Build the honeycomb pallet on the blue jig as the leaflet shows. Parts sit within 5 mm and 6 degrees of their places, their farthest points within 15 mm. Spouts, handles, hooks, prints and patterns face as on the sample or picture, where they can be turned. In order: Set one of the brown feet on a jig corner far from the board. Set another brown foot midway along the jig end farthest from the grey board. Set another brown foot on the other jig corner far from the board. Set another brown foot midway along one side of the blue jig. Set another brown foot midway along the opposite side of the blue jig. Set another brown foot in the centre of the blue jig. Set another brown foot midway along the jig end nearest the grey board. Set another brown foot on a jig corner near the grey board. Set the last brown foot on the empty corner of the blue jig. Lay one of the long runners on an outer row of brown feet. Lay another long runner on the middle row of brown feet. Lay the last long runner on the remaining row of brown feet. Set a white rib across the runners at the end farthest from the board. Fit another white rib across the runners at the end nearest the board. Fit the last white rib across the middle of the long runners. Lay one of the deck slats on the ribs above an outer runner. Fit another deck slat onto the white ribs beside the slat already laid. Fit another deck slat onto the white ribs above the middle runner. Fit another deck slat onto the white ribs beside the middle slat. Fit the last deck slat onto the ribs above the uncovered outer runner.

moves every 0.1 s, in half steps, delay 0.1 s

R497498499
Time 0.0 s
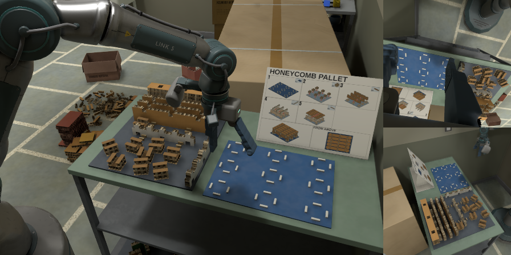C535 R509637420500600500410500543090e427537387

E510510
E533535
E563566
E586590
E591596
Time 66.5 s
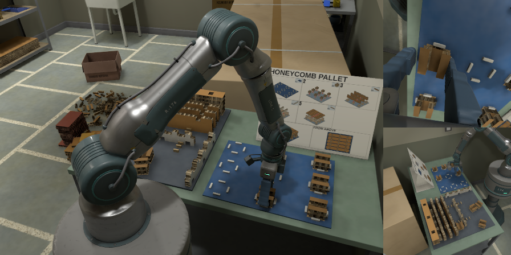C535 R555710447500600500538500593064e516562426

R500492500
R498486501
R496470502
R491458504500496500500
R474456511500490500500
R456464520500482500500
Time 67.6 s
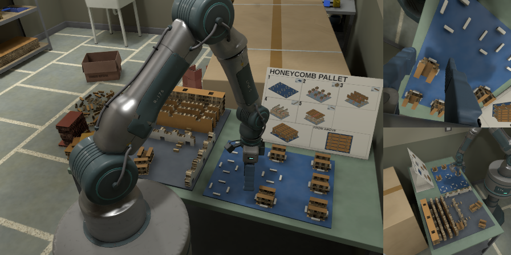C535 R537699456501600500512500599064e501550430

R416490538500464500500
R415490537500464500500
R413488537502464502500
R413490537502464502500
R415490538502464502500
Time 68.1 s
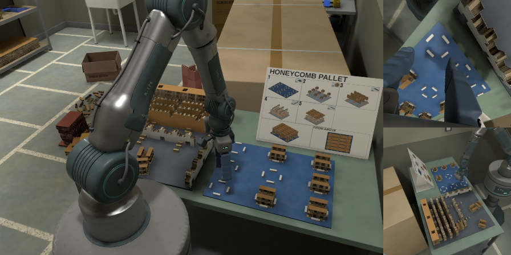C535 R514696467501600499477501597067e487545438

R414492537499464502500
R413492538501464503500
R414496538502464501500
R415500538502464501500
R414502538501464503500
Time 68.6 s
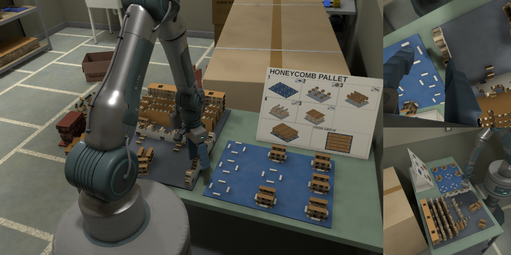C535 R491695477501600500446501584067e473543445

R414502538500464503500
R415502538502464501500
R414504539501464501500
R414504539501464501500
R415504537501464502500
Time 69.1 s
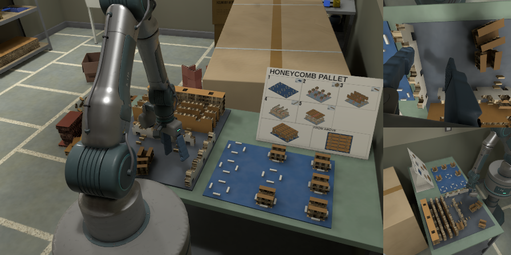C535 R467696488501600500421501561067e458545452

R414504538501464502500
R415504537501464502500
R418504537501464502500
R425502532501468502500
R443500525501476502500
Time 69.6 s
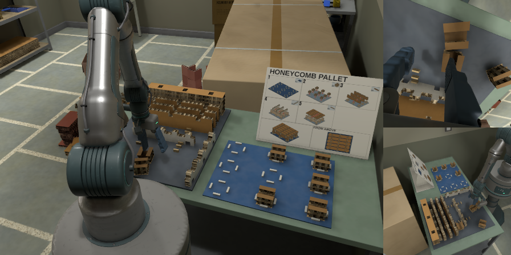C535 R445698499501600500405501530067e443548458

R463500516500484502500
R483500506
hold
hold
R500496498
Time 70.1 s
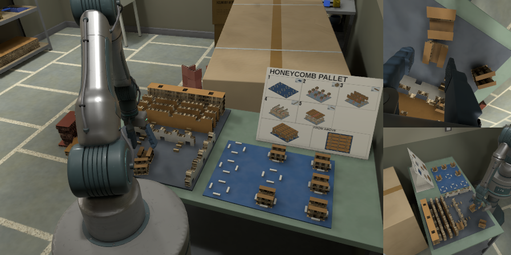C535 R435699503500600500402500518067e438550460

hold
hold
hold
R501496496
hold
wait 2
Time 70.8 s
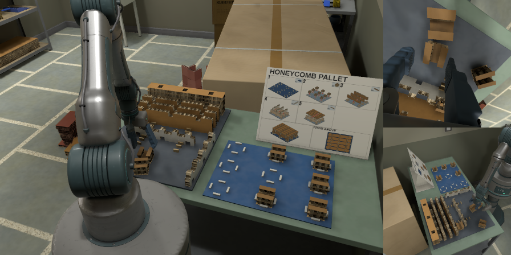C535 R436698503500600500402500518067e438550459

R500504498
R500512498
R500522498
R502532498
R501536496
R503530495
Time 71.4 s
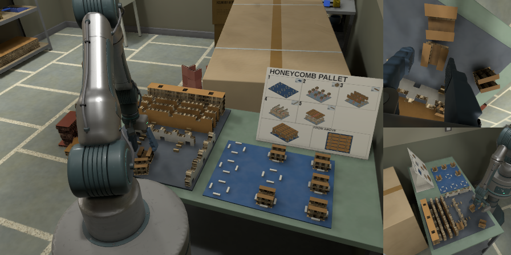C535 R436703503500600500402500518067e438553463

R503520495
R504510497
hold
R500498498
R498498498500500500482
